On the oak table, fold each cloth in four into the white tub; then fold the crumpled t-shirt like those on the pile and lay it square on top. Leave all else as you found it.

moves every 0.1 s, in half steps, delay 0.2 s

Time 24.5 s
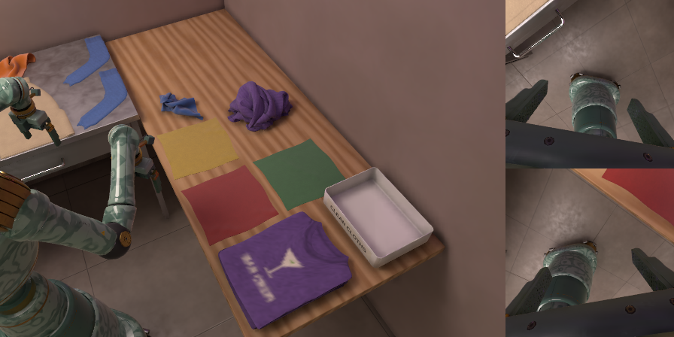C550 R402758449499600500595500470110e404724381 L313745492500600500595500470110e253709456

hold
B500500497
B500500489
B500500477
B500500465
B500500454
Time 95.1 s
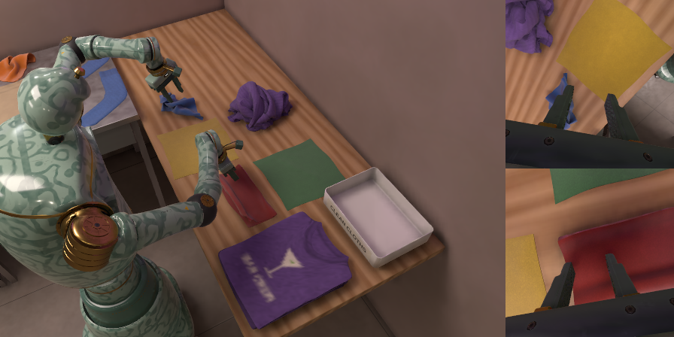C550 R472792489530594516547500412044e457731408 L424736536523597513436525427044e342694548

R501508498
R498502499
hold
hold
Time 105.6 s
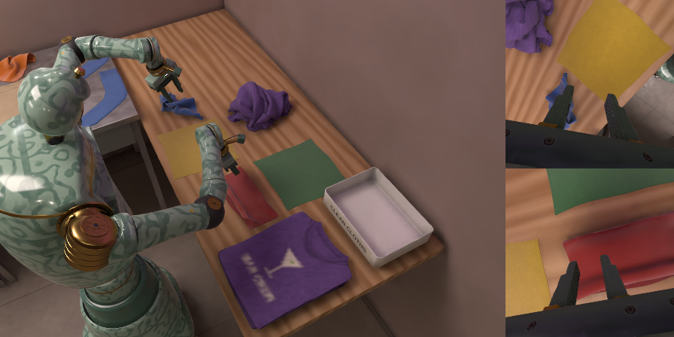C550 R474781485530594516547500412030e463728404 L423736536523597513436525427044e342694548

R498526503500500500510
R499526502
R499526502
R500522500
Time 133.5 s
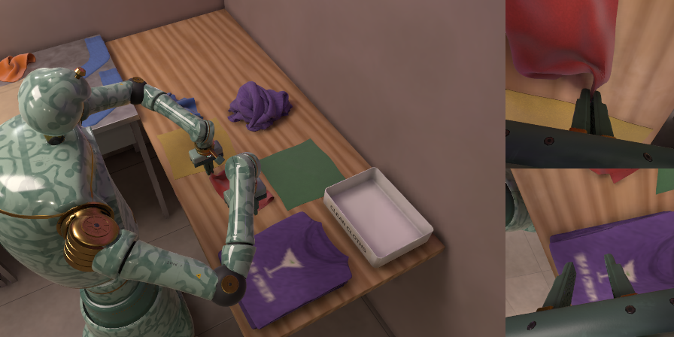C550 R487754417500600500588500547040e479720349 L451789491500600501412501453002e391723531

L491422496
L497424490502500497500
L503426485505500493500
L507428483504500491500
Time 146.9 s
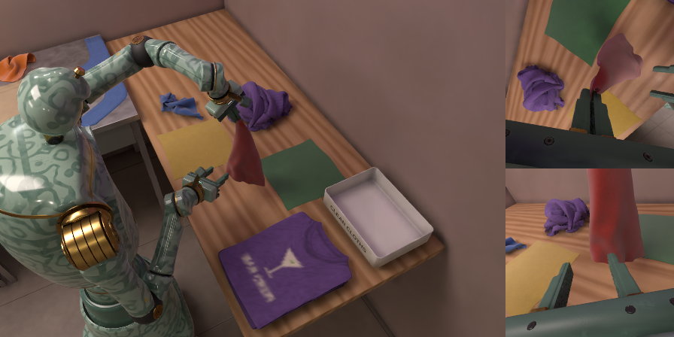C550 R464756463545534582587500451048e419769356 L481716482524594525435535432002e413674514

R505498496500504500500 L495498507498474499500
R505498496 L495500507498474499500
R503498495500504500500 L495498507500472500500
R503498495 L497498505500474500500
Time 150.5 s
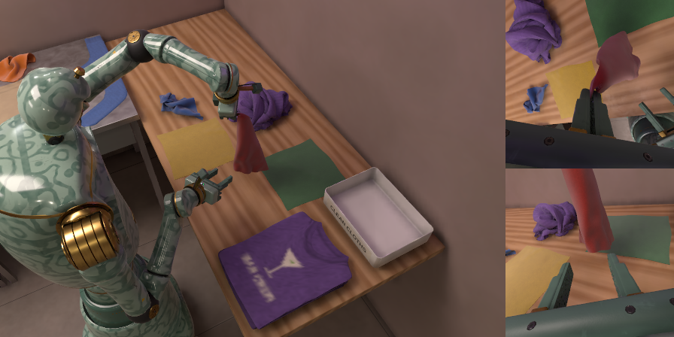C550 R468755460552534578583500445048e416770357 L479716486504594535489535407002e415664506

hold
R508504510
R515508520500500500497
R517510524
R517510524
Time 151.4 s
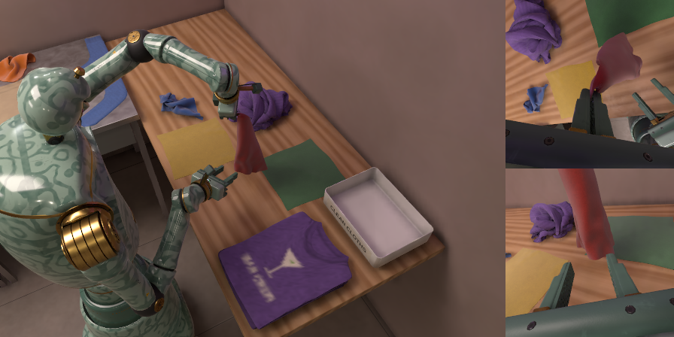C550 R473758466552534578583500445045e420769362 L479716486504594535489535407002e415664506

R517510524
R517510521
R511506512
hold
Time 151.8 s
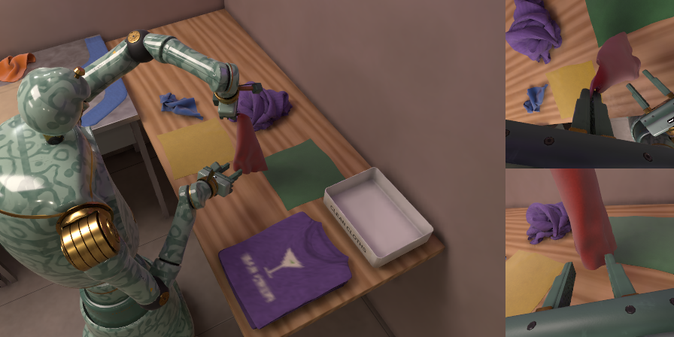C550 R476761470552535578583500445041e423769366 L479716486504594535489535407002e415664506

hold
hold
hold
hold
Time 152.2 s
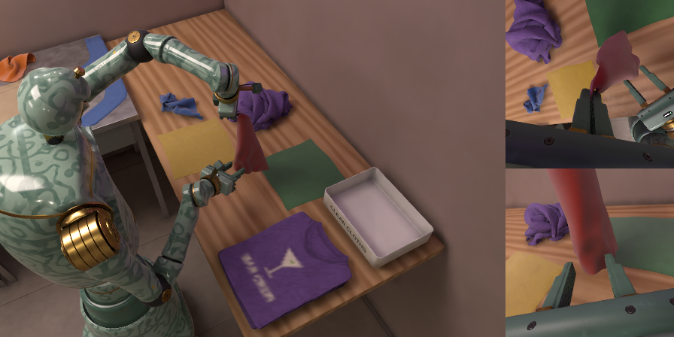C550 R478762473552535578583500445041e424768368 L479716486504594535489535407002e415664506

R498498499500500500485
hold
hold
hold
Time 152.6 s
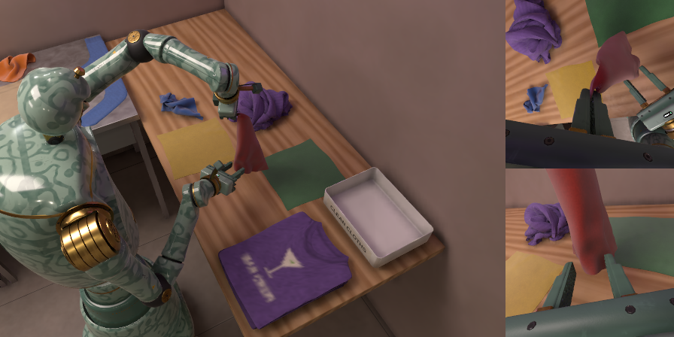C550 R478762473552535578583500445027e424768368 L479716486504594535489535407002e415664506

R500500500500500500490
R500500500500500500490
R500498500501500498496
hold
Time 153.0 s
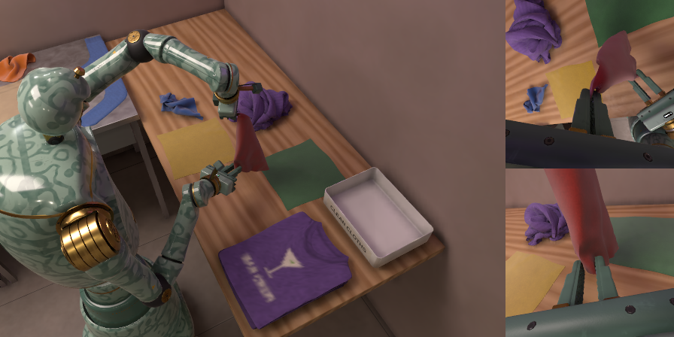C550 R478762473552535578583500445017e424768368 L479716486504594535489535407002e415664506

hold
hold
R498500499500500500493
R498500499500500500493
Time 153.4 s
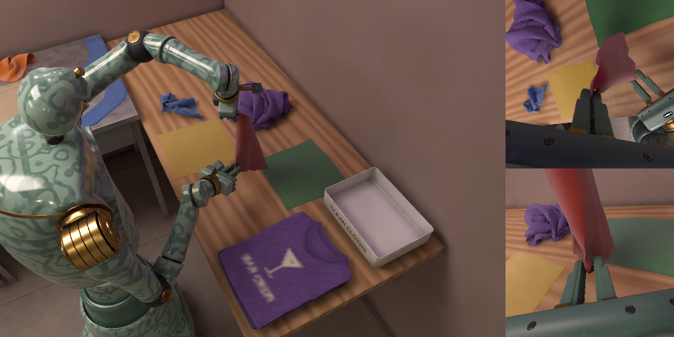C550 R478762473552534578583500445013e424769367 L479716486504594535489535407002e415664506

R500500500500502500495
R500498500500502500495
hold
hold
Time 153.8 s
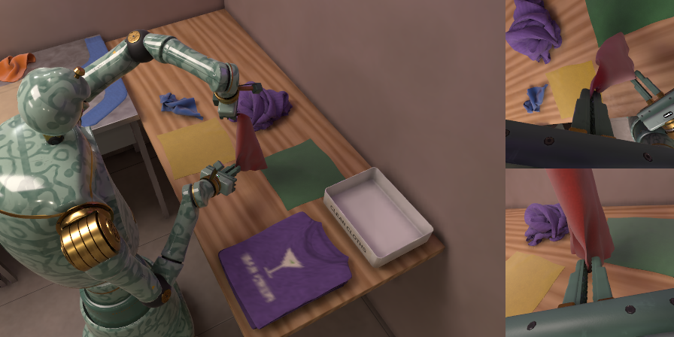C550 R478762473552534578583500444003e423769368 L479716486504594535489535407002e415664506

hold
hold
hold
hold
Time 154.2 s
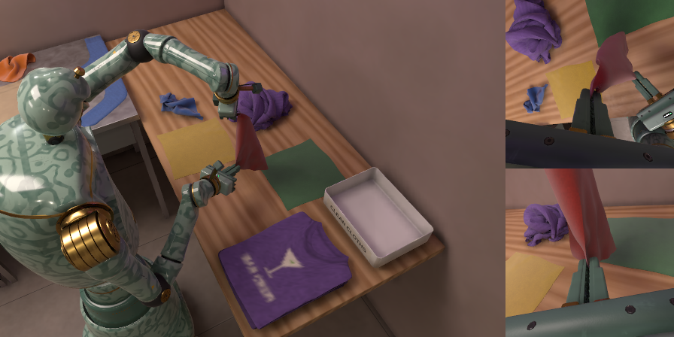C550 R478762473553534578583500444003e423769368 L479716486504594535489535407002e415664506

hold
R499490487488494496500 L492502501500508500500
R500480476477488494500 L483506503501516498500
R502476470471484492500 L479508502501520498500e486516534
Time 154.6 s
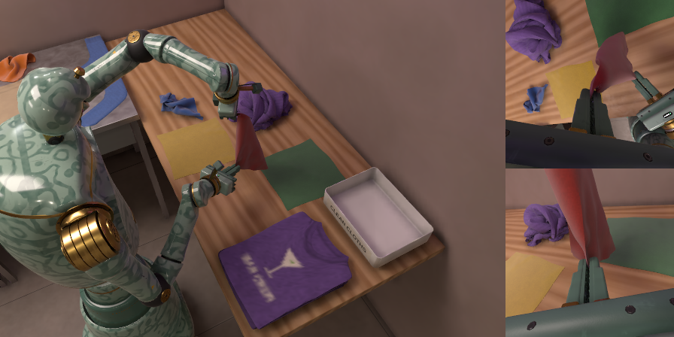C550 R478762473553534578583500444003e423769368 L479716486504594535489535407002e415664506

R502476470470484494500 L479508502502522501500e487514530
R502478470470484494500 L481506503502522501500
R503478468470484494500 L479506502501522498500
R501476467471486492500 L479506502501522498500
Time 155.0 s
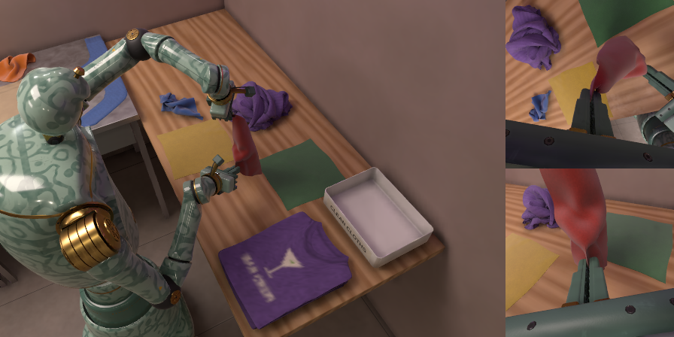C550 R478757467547546576588487454003e432766365 L475718487510593534476536410002e412666512

R501476467471486492500 L478508504503522500500
R503476468470484494500 L479508502502520501500
R504474466470484494500 L480508501502522501500
R504476466470486494500 L481508503503522500500
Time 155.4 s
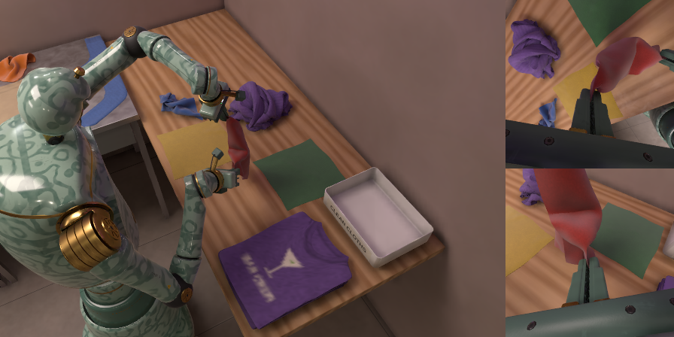C550 R478753460542558570591473468003e441763365 L471719487516593534462537415002e409668518

R503476468470486494500 L479506502501522498500
R500474473470484494500 L478508499501522498500
R496472478470484494500 L480512498502522501500
R497472481470486494500 L480514498502522501500
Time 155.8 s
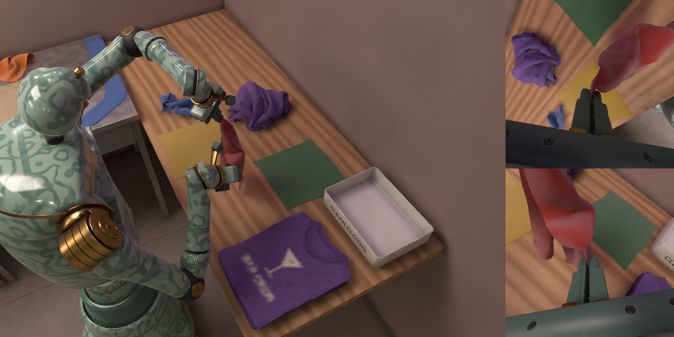C550 R479748454538570561592464485003e450757367 L467721488522592532450539423002e405671523

R497472481471486492500 L478514497501522498500
R495472482471484492500e563440505 L478514497501522498500
R497470481471484492500e577418491 L478512497503522500500
R499470480470486494500e582400484 L479512495502522501500
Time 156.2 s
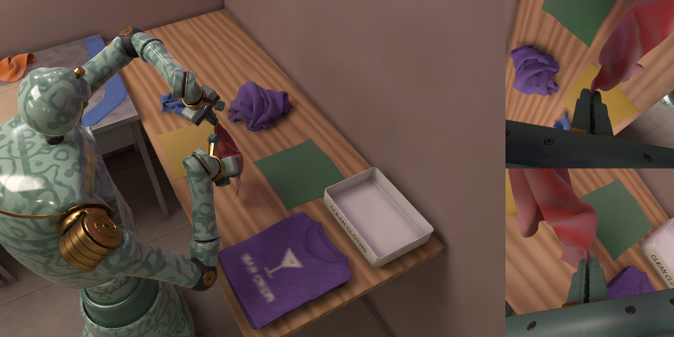C550 R479742449536579550590457503003e459750371 L462724487527592529438540432002e402675528

R498470479470486494500e572394484 L481512496501520498500
R498470479470486494500e561390489 L478514497501522498500
R498470479472484495500e550392488 L477514498501522498500
R498468479472484495500e539394493 L478514497503522500500
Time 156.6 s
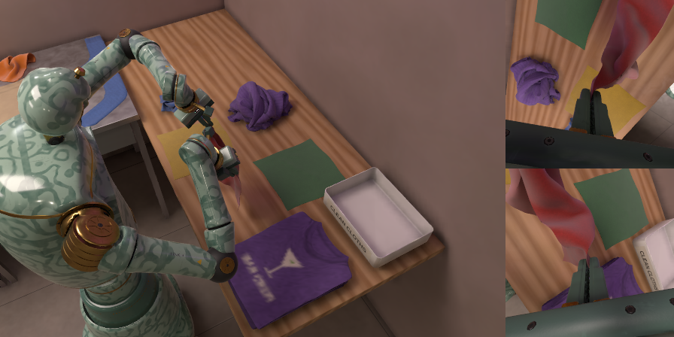C550 R478736445536586536586455522003e474731369 L458727487532591525429541443002e398679531

R497470481473486493500e528402498 L479512495503520500500
R498482486482492497500 L486506495500512500500
L494502498
L500500500
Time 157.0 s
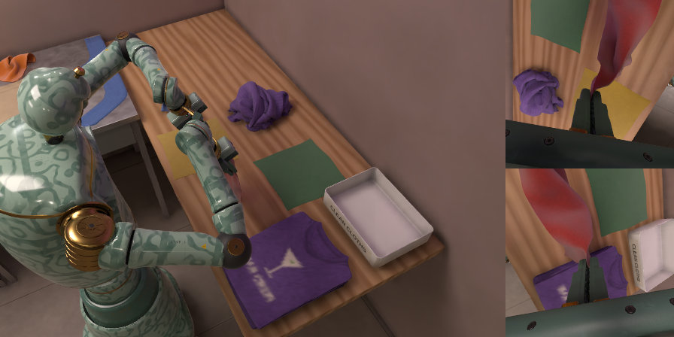C550 R478731441537590522580457541003e483710368 L454730486537591521421543456002e394684535

hold
hold
hold
hold
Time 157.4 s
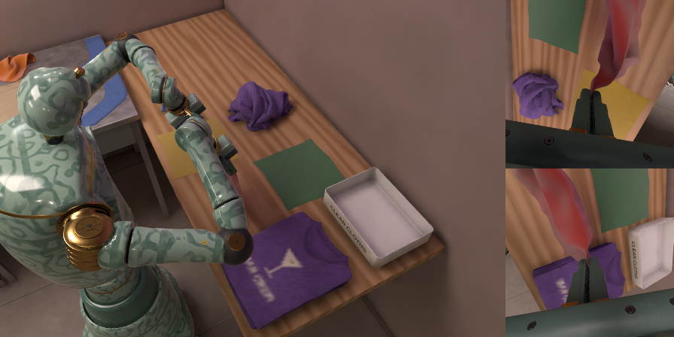C550 R478730440537591520580458543003e483707368 L453730486537591520420542457002e394684536

hold
hold
hold
hold
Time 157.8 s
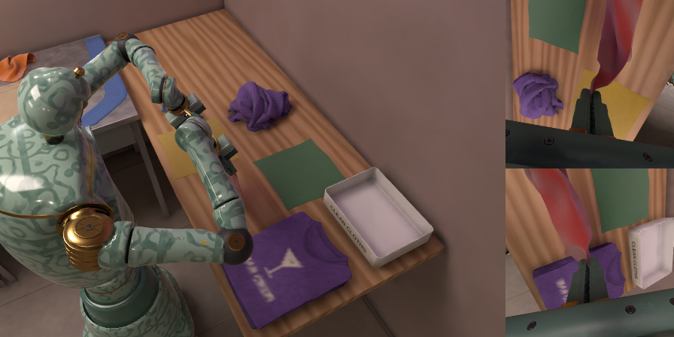C550 R478730440537591520580458543003e483707368 L453730486537591520420542457002e394684536

hold
hold
hold
hold
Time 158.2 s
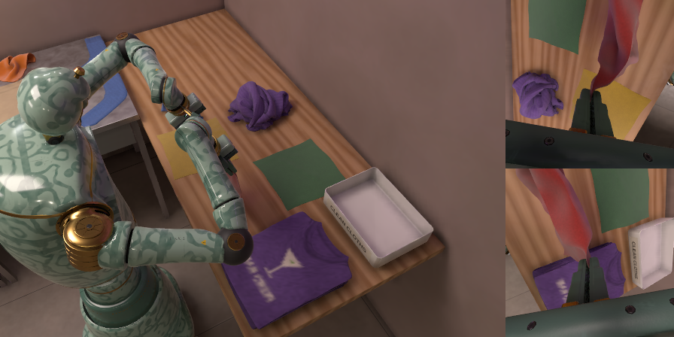C550 R478730440537591520580458543003e483707368 L453730486537591520420542457002e394684536

hold
hold
hold
hold
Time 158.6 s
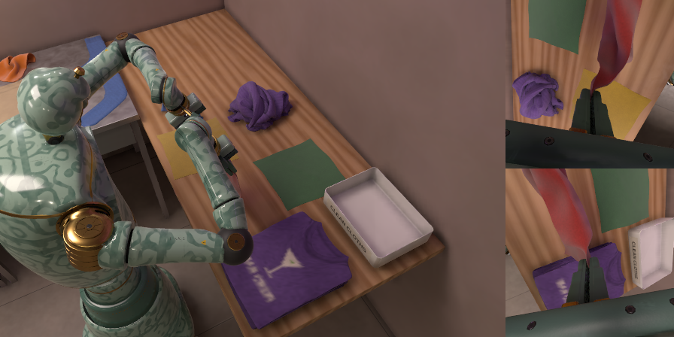C550 R478730440537591520580458543003e483707368 L453730486537591520420542457002e394684536

hold
hold
hold
hold
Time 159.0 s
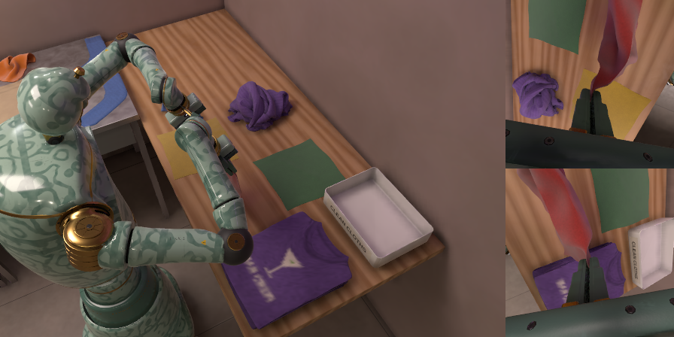C550 R478730440537591520580458543003e483707368 L453730486537591520420542457002e394684536

hold
hold
hold
R501498496 L499500502510500507500e514492490
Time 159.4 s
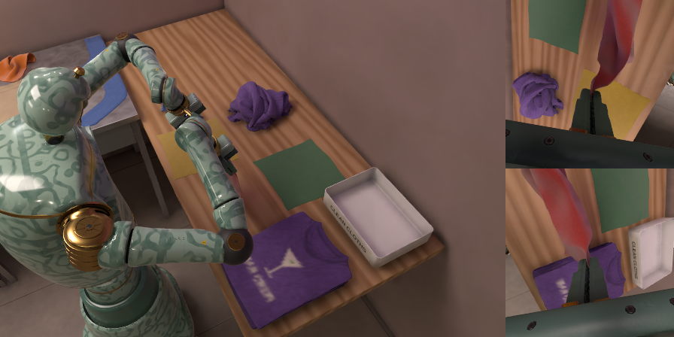C550 R478730440537591520580458543003e483707368 L453730486537591520420542457002e394684536

R503498492e504490488 L498500503518500513500
R505498489e503486485 L497498500521500515500
R505498489e503490485 L497498500523500516500
R504498491e502496487 L498498503523500516500
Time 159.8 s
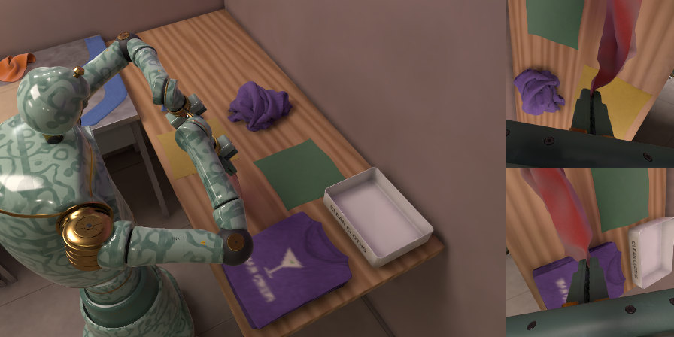C550 R478730440537591520580458543003e483706367 L453730487533591526418541459002e396683533

R502500490 L498498503521500515500
R504500491 L499498502521498515500
R504498491 L497498500521498515500
L497498500513500509500
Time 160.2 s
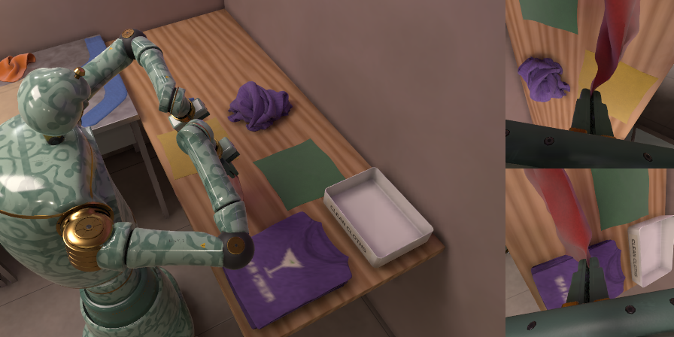C550 R479730438537591520580458543003e484705364 L453730487523589540414538466002e403675527

hold
hold
hold
hold
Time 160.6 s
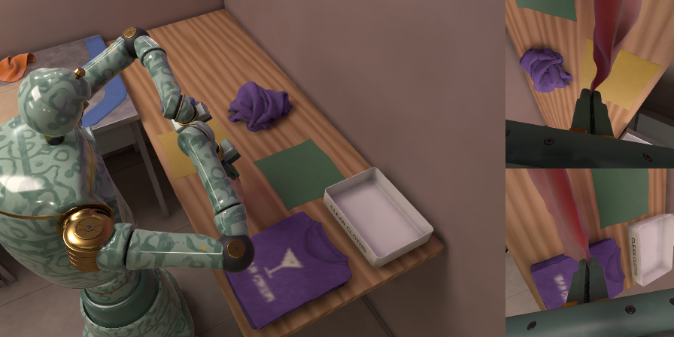C550 R480730436537591520580458543003e484705362 L453730487517586549412535469002e406671522

hold
L500500497
hold
L498498499
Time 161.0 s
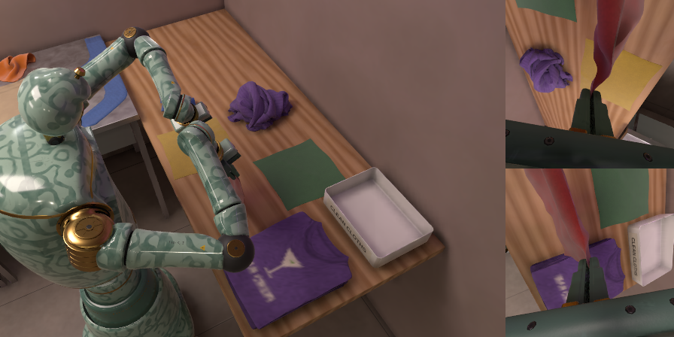C550 R480730436537591520580458543003e484705362 L453730487517586549412535469002e406671522

hold
hold
hold
hold
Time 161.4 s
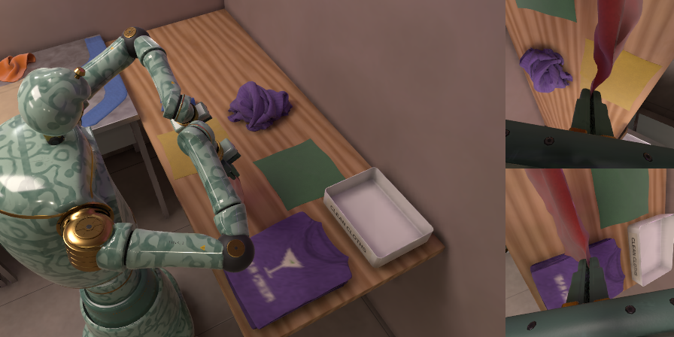C550 R480730436537591520580458543003e484705362 L453730487517586549412535469002e406671522

hold
hold
hold
hold
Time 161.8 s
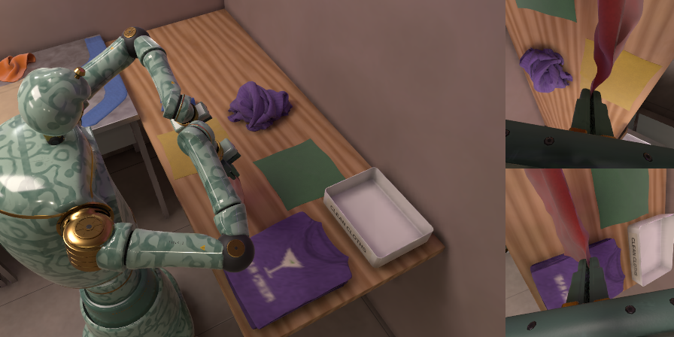C550 R480730436537591520580458543003e484705362 L453730487517586549412535469002e406671522

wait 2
R486504492 L486504492498502496500
R472510488 L473510486496502492500
R466512486 L467512484495502489500
R469512488 L469512485496502492500
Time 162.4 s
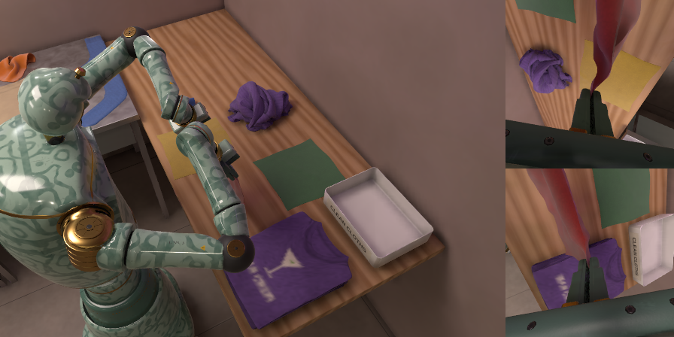C550 R478730436537591520580458543003e484705362 L451731486519586548412536469002e406671522

R486518495501500498500 L485518494497502493500
R503526502 L505526503
R513530506e492540501 L514530508e505538506
R516528509500500497500e490542503 L518528510501502498500
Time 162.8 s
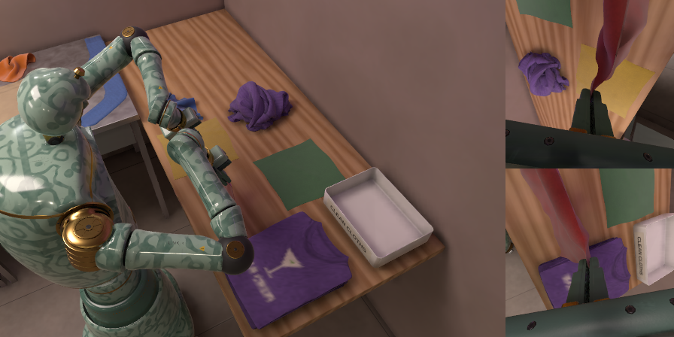C550 R474734434538590521580457543003e484705361 L447734484525586545414541469002e404672524

R521526512 L521524512502502497500
R527522514502500497500 L527522514502502497500
R531522515502500497500 L530522516502502497500
R531522515 L532520517
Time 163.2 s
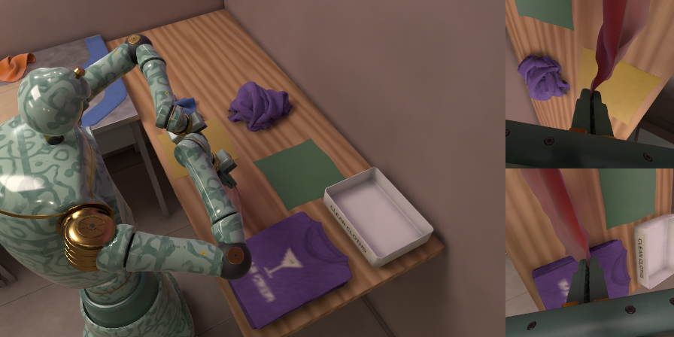C550 R478740436539590520579456543003e482713362 L451740486526585546414542470002e405679525

R530520516501500496500 L530520516501502496500
R530520516 L530520516501502496500
R529522515502500497500e483540507 L529522515502502497500
R529524515502500497500 L529524515502502497500
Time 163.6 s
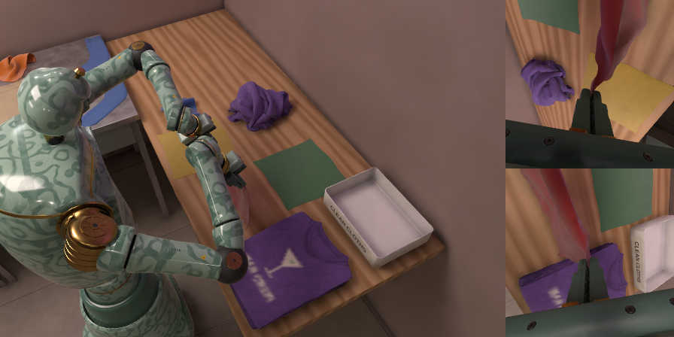C550 R485744440541589521578454542003e480721362 L457745490527584546415544471002e406686526

R527526514502500497500 L529526515
R527526514 L527524514
R527526514502498497500 L527524514501502496500
R529524515 L527524514
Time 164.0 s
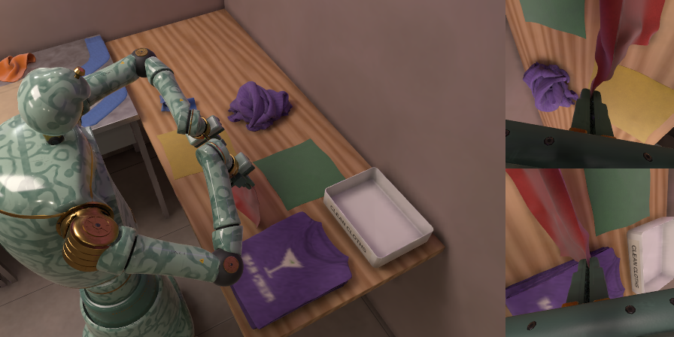C550 R491750443542588522578453541003e476728364 L464750494529583547415545472002e406692526

R527524517502500497500 L527526514
R526524516 L529524515502500497500
R525528513 L527528514
R525530513 L525530513
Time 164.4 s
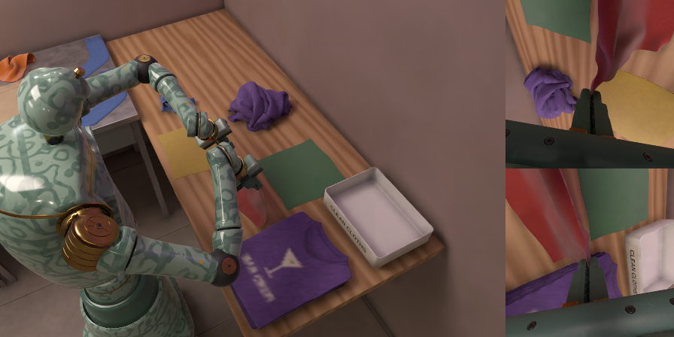C550 R497756446543587523577451541003e474732366 L470756497530583547416547472002e407698525

R525530513 L525530513
R525530513 L525530513
R525530513 L525530513
R524532514 L524532514
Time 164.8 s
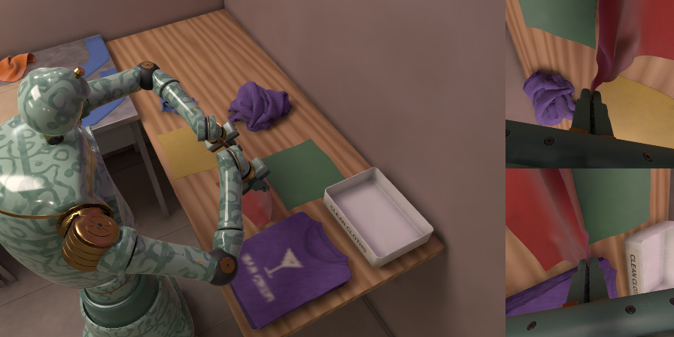C550 R502761449543587523577451541003e473734367 L475761499531582548416547473002e408703523

R524532514 L526530516
R521528512 L524528512
R514516508 L515516506
L503506502
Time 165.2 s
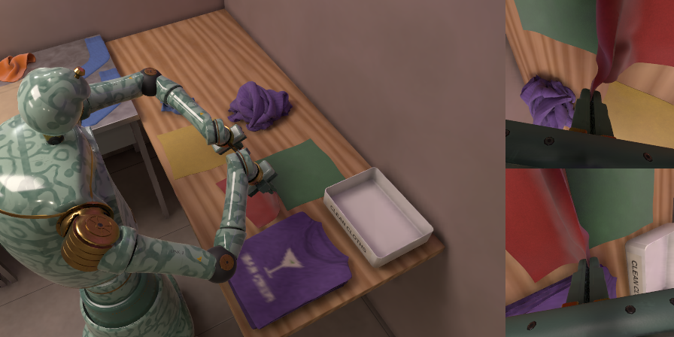C550 R508769452543587523577451541003e472735370 L481769503531582548416547473002e409708521

hold
hold
hold
hold
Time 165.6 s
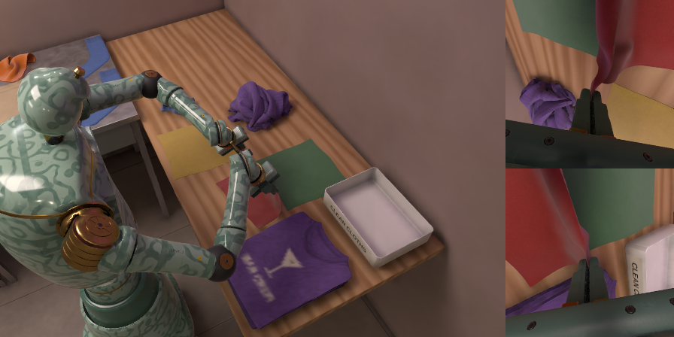C550 R509771453543587523577451541003e471735370 L482771503531582548416548473002e409710520

hold
hold
L500498500
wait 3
R481482492 L481476492497500498500
R465466488 L464456485494500498500
R455458483499500502500 L455446483493500500500
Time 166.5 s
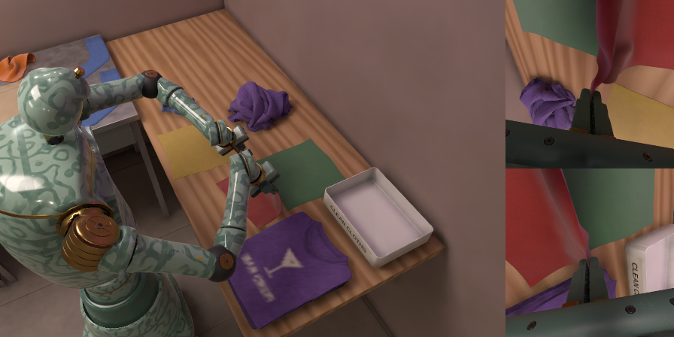C550 R509771453543587523577451541003e471735370 L482771504531582548416548473002e409710520

R455460483 L458448483493500500500
R460460484 L458448483493500500500
R460460484498500503500 L458448483493498500500
R457458485 L457446482493498500500
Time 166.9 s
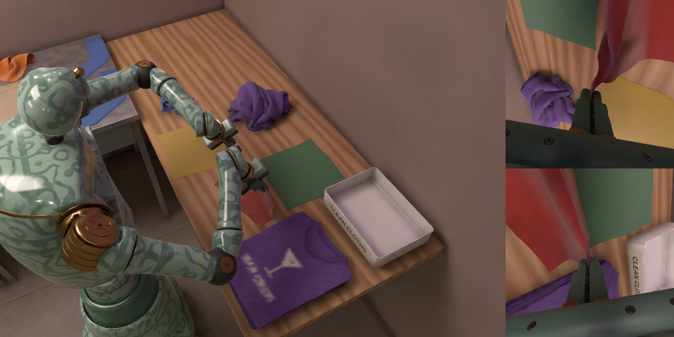C550 R500762450543587523577451541003e472735368 L473759500533584543417548470002e405704526

R457458485 L457448482493500500500
R455458483498500503500 L455446483496500502500
R454458485 L454446485498498503500
R454458485 L453446484
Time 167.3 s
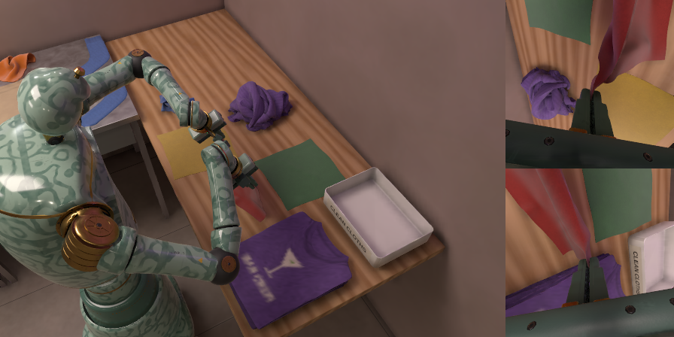C550 R491753446542588523578452542003e474732367 L465748496533586539418547468002e401696530

R452458486498500503500 L453446484
R452456486 L452444486499500504500
R454456485 L452446486
R454458485498500503500e526420501 L453446484498498503500
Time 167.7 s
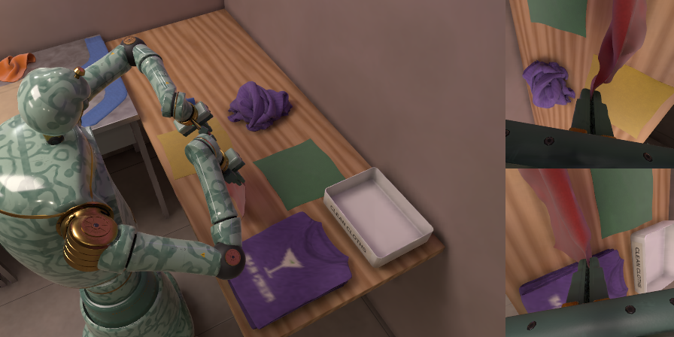C550 R481745443540589522578454542003e478724367 L455737493532586538417546467002e398686532

R456462486 L456452486
R474486492 L474480492
R492516497 L494512498500500503500e503514502
R503532502 L503532502
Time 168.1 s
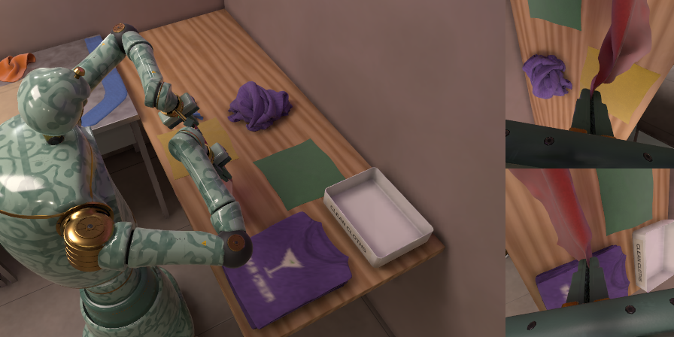C550 R473737440539589521579455542003e483710367 L446727490531587538417544466002e395675533

R508534503499500502500 L508534503
R514528508500500500500 L514526508501500498500
R524524512501500498500 L522522513502500497500
R530522516502500497500e483542503 L530524516
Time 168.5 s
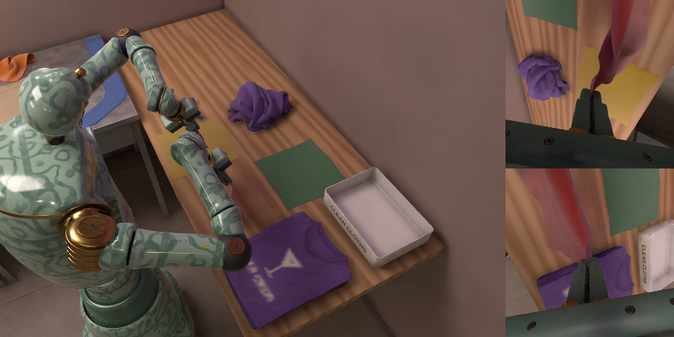C550 R474743441538590521579456543003e482714367 L447733491529588538416543466002e396679533

R532524517501500496500e482542505 L532524517501502496500
R530522516501500496500 L530522516
R530522516502500497500 L530522516501502496500
R530524513502500497500 L530522516502502497500
